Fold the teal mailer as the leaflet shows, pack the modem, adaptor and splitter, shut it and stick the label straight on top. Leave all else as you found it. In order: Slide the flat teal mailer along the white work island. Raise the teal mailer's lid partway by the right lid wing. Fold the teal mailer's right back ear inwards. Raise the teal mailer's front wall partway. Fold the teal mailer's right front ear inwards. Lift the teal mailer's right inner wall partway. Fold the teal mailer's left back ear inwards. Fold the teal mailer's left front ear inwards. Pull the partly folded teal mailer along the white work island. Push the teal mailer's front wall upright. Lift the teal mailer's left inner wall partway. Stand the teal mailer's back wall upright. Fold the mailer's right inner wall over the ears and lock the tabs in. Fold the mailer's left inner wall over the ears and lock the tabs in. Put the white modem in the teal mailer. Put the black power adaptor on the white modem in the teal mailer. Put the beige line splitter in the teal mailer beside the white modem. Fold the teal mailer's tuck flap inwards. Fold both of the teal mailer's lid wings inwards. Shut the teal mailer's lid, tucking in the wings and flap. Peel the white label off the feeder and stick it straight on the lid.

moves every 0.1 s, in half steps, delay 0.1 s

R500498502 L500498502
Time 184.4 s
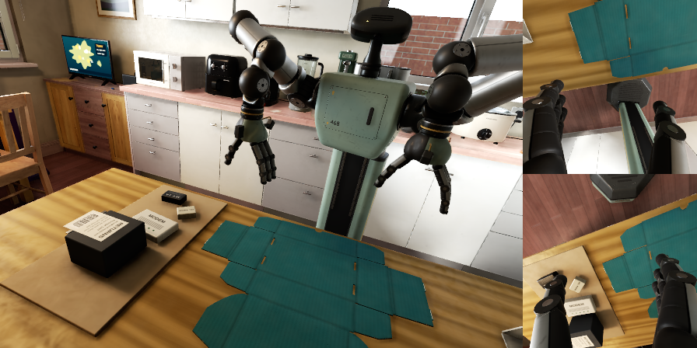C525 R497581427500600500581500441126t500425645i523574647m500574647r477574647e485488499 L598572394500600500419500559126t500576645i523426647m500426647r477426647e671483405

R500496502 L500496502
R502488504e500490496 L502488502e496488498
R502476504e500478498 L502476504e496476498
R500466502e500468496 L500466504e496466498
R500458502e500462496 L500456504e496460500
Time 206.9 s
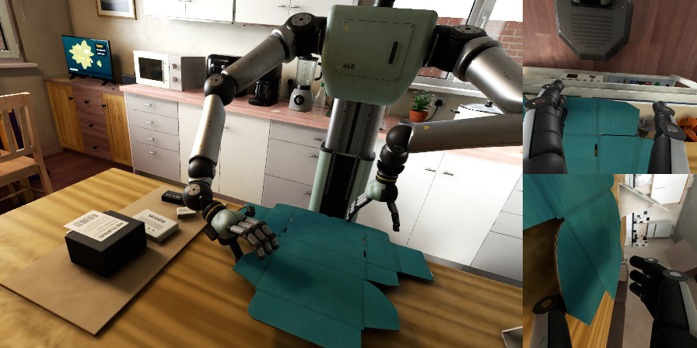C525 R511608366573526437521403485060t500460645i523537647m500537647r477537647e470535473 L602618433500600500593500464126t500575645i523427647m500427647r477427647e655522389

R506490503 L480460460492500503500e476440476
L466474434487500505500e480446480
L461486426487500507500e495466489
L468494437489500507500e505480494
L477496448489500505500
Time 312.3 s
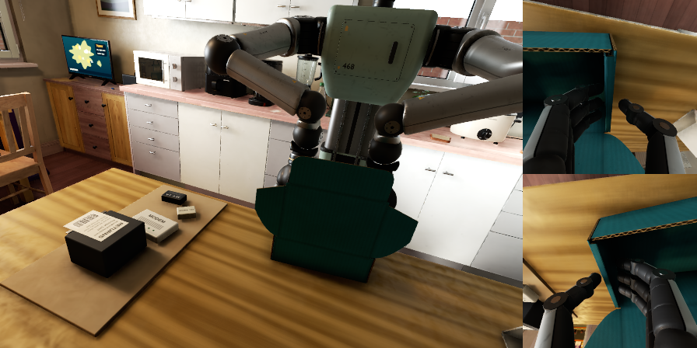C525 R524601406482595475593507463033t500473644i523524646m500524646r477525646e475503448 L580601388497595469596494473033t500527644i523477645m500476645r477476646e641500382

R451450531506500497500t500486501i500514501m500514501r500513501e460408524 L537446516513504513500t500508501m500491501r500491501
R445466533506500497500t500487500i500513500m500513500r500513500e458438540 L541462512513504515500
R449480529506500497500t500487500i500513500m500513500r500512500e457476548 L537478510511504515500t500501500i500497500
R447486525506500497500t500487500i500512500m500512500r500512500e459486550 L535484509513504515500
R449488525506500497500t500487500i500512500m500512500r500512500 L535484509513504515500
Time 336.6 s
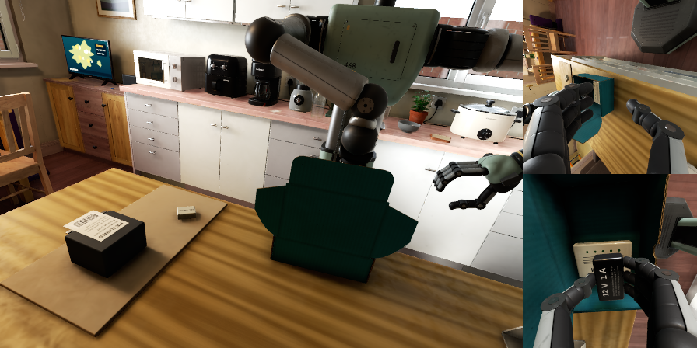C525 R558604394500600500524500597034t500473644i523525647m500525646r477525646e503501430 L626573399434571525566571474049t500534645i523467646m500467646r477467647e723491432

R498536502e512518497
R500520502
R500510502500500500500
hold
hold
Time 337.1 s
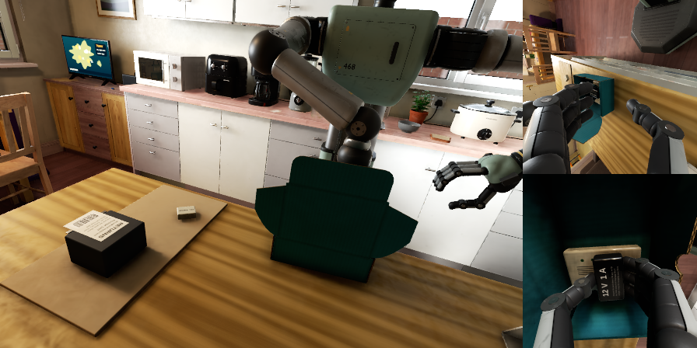C525 R558612394500600500524499597034t500473644i523525647m500525646r477525646e505504430 L627573399434571525566571474049t500534645i523467646m500467646r477467647e723492432

hold
hold
R498498502
hold
R498498504
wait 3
Rt500510498i500494499m500494499r500494499
Rt500501500i500499500m500499500r500499500
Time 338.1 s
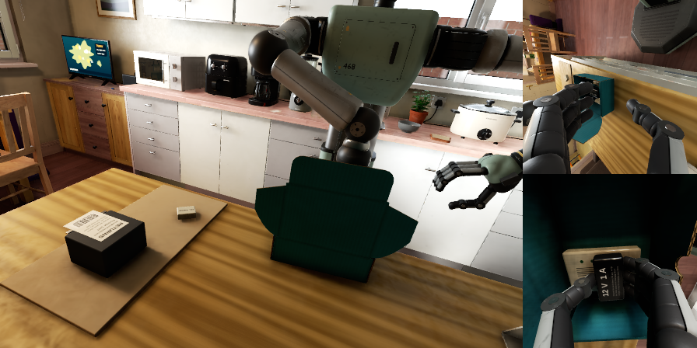C525 R558612394500600500524500597034t500473644i523525647m500525646r477525646e505504430 L626573399434571525566571474049t500534645i523467646m500467646r477467647e723492432

Rt500499500i500501500m500501500r500501500
hold
Ri500501500m500501500r500501500
Rt500500499i500501500m500501500r500501500
Rt500496500i500505500m500505500r500505500
Rt500490500i500508500m500508500r500508500
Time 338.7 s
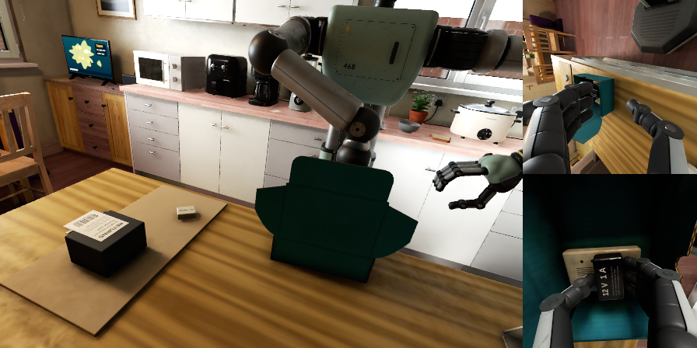C525 R558612394500600500524500597039t500471644i523528647m500528647r477528647e505504430 L626573399434571525566571474049t500534645i523467646m500467646r477467647e723492432

Rt500488500i500511500m500511500r500511500
Rt500490500i500510500m500510500r500510500
hold
hold
hold
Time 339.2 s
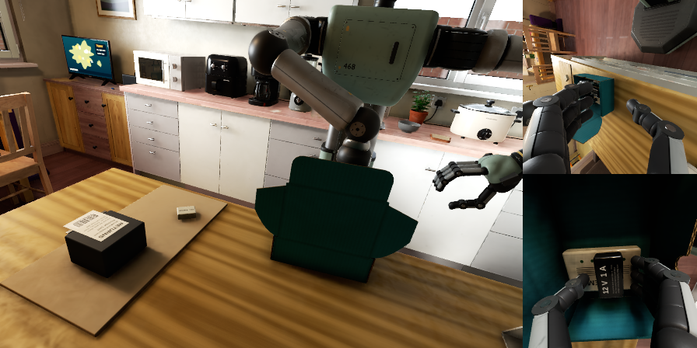C525 R558612394500600500524500597064t500459645i523540647m500540647r477540647e505504430 L626573399434571525566571474049t500534645i523467646m500467646r477467647e723492432

hold
R498492502
R498478502
R497456506
R495430510
R474424518500496500500
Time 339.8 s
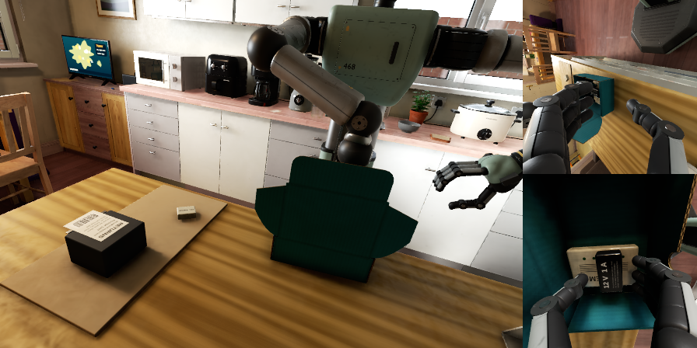C525 R558605394500600500524500597065t500458645i523541647m500541647r477541647e502498430 L626573399434571525566571474049t500534645i523467646m500467646r477467647e723492432

R443444529500490500500
R429466531500490500500
R433484528500492500500 L498498502500500500500
R444492523500492500500
R448492521502492500500e462486524
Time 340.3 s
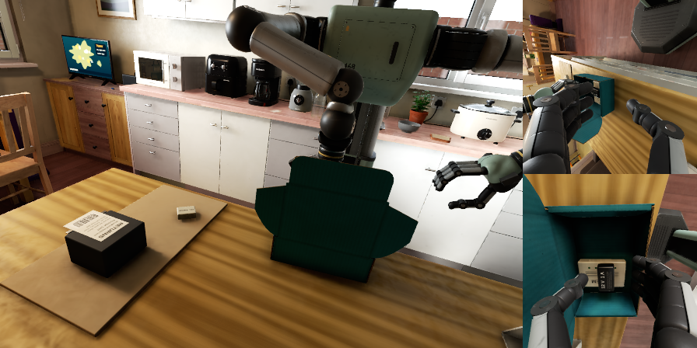C525 R543594401500600500517500599065t500458645i523541647m500541647r477541647e486491438 L626573399434571525566571474049t500534645i523467646m500467646r477467647e723492432

R450492521502492500500e464486523
R446494523500492500500e459484528 L500498504
R444494523500492500500e459488530
R446492523500492500500
R446492523500492500500
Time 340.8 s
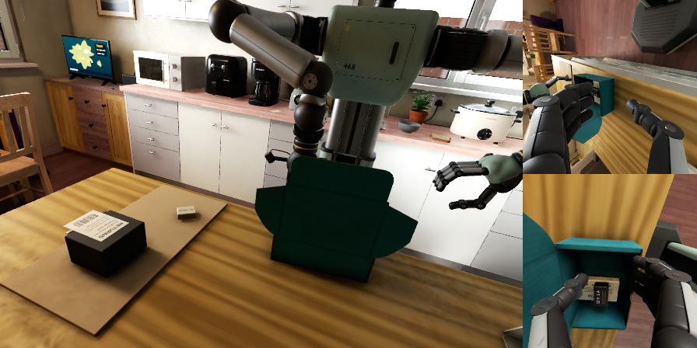C525 R529592406500600501509499600065t500458645i523541647m500541647r477541647e475488447 L627573399434571525566571474049t500534645i523467646m500467646r477467647e723491432

R446492523500492500500
R448494523500492500500
R448494523500492500500
R446494523500492500500
R444494521500492502500
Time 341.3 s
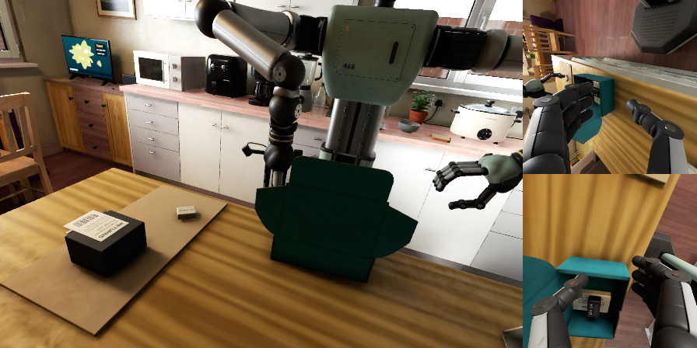C525 R514591412501600500502500600065t500458645i523541647m500541647r477541647e465486458 L627573399434571525566571474049t500534645i523467646m500467646r477467647e723491432

R446494521500492502500
R446494521500494500500
R444498519500494500500e474490540
R444500515500492500500
R444500515500492500500
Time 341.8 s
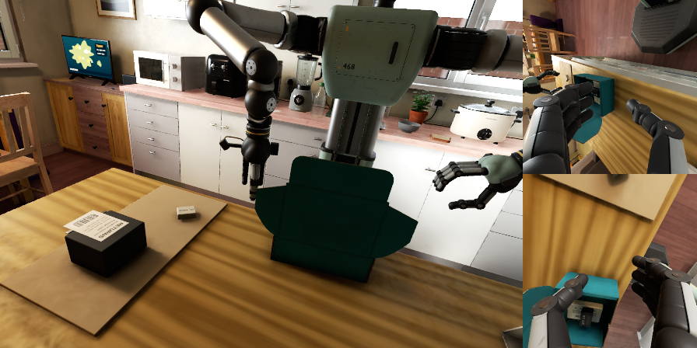C525 R499590417500600500494500600065t500458645i523541647m500541647r477541647e458484469 L626573399434571525566571474049t500534645i523467646m500467646r477467647e723492432

R444502515500492500500
R444502515500492500500
R444500515500492500500
R442502515500492500500
R445502513500492502500
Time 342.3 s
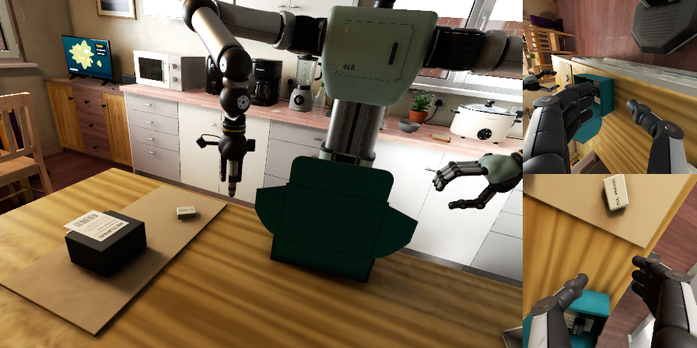C525 R484591421501600501487499599065t500458645i523541647m500541647r477541647e453484479 L626573399434571525566571474049t500534645i523467646m500467646r477467647e723492432

R445502513500494502500e490494525
R444502515500494500500e492494523
R444502515500492500500
R444500515498492500500
R439508510498490500500
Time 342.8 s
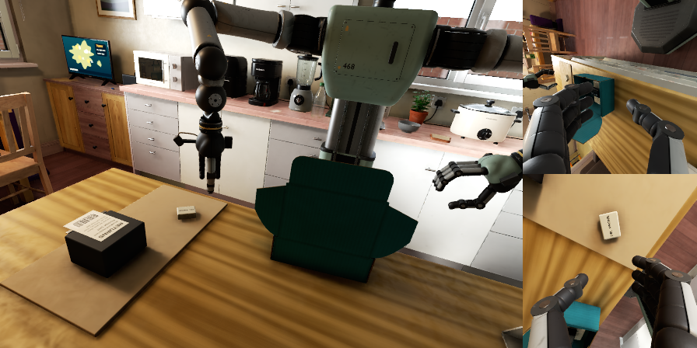C525 R469591424500600501480500598065t500458645i523541647m500541647r477541647e450483487 L626573399434571525566571474049t500534645i523467646m500467646r477467647e723492432

R429524505500488500500
R440536496500488500500
R463542484500490502500
R485534485500492502500
R499514494
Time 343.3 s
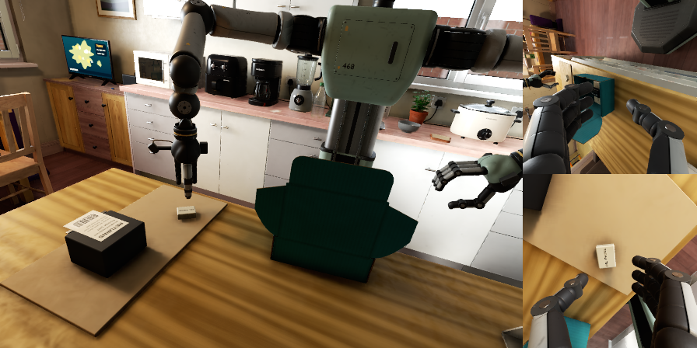C525 R454600423500600501470500595065t500458645i523541647m500541647r477541647e451487484 L626573399434571525566571474049t500534645i523467646m500467646r477467647e723492432

hold
hold
R500498502
R500506500t500503500i500497500m500497500r500497500
R500518502t500506500
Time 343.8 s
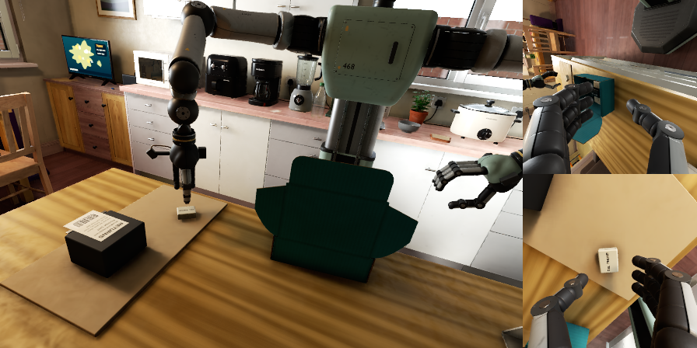C525 R454601422500600500469500595065t500458645i523541647m500541647r477541647e451488484 L626573399434571525566571474049t500534645i523467646m500467646r477467647e723492432

R500532504t500501501i500499500m500499500r500499500
R500546504t500503500i500498500m500498500r500498500
R502552504t500499500i500499500m500499500r500499500
R502548502
R500536500
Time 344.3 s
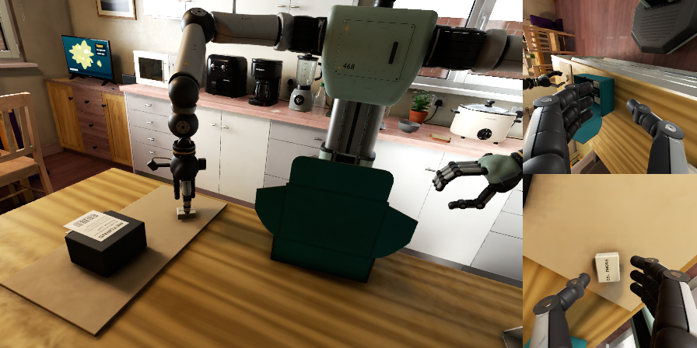C525 R454612423500600501469499595059t500461645i523538647m500538647r477538647e452494480 L626573399434571525566571474049t500534645i523467646m500467646r477467647e723492432

R500524502
R502512502e502518498
R500504502
hold
hold
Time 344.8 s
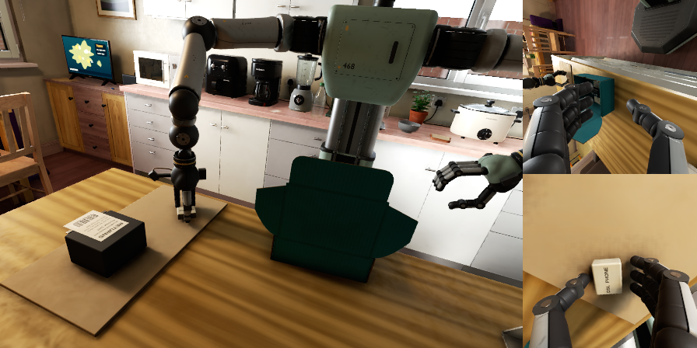C525 R454617423500600500469500595060t500461645i523538647m500538647r477538647e453497480 L626573399434571525566571474049t500534645i523467646m500467646r477467647e723491432

hold
hold
hold
R502498502 L500498502
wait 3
Rt500503500i500496500m500496500r500496500
Rt500507500i500493500m500493500r500493500
Rt500510500i500490500m500490500r500490500
Rt500512500i500489500m500489500r500489500
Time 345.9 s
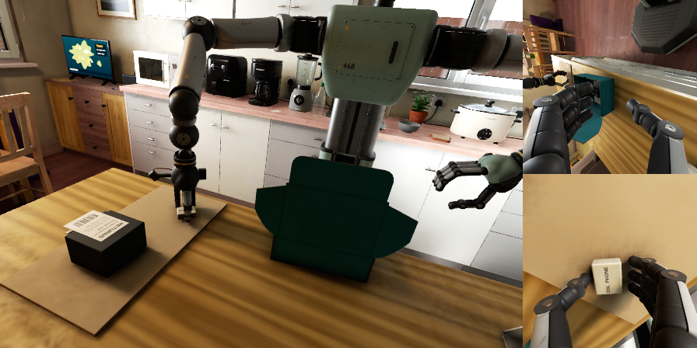C525 R454617423500600500469500595049t500466645i523532647m500532647r477532647e453497480 L626573399434571525566571474049t500534645i523467646m500467646r477467647e723491432

Rt500512500i500488500m500488500r500488500
Rt500503499i500498499m500498499r500498499
Rt500509497i500496498m500496498r500496498
Rt500517494i500492497m500493497r500492497
Rt500521492i500489497m500490497r500489497
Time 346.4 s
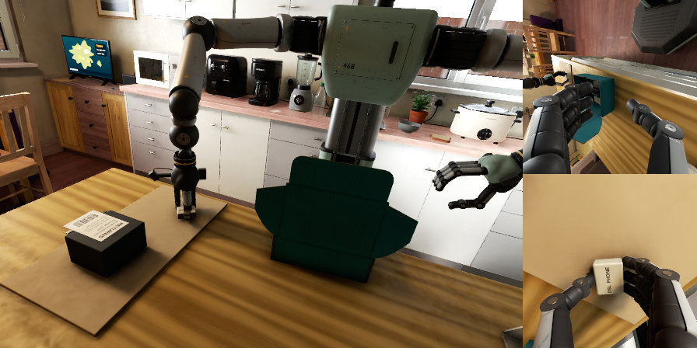C525 R454617423500600500469500595036t500472644i523526646m500526646r477526646e453497480 L626573399434571525566571474049t500534645i523467646m500467646r477467647e723491432

Rt500520493
Rt500520493i500488497m500489497r500489497
Rr500488497
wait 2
R500488500
R502476502
R506456503500502500500
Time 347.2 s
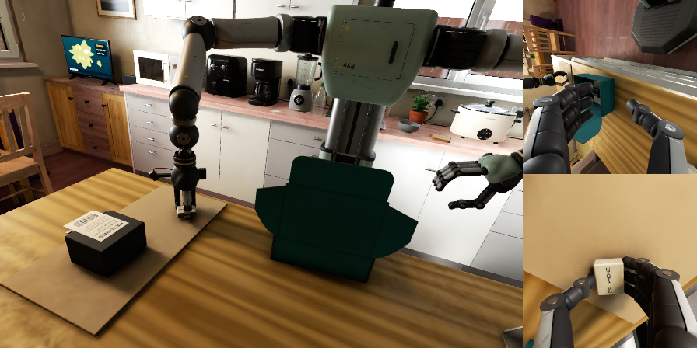C525 R455616422500600500469500595035t500473644i523526646m500526646r477526646e452496481 L626573399434571525566571474049t500534645i523467646m500467646r477467647e723491432

R514440503500504500500
R532430501500510500500
R552432501500514500500
R577444497500516500500
R593460491502518500500
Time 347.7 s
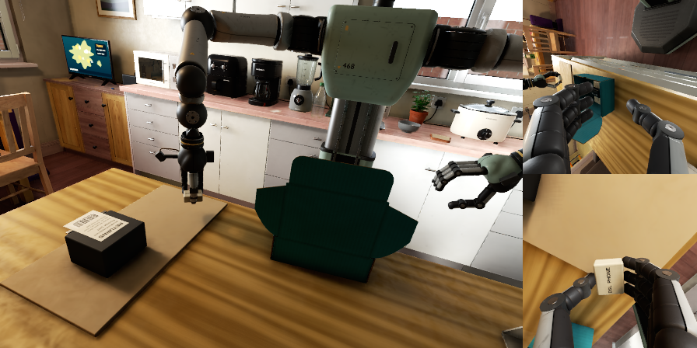C525 R463599422500600500477500597035t500473644i523526646m500526646r477526646e451489484 L626573399434571525566571474049t500534645i523467646m500467646r477467647e723491432

R604470486502520500500e514490455
R606476486500520498500e519490452
R610478486500520498500
R610478486500520500500
R606484482500518500500
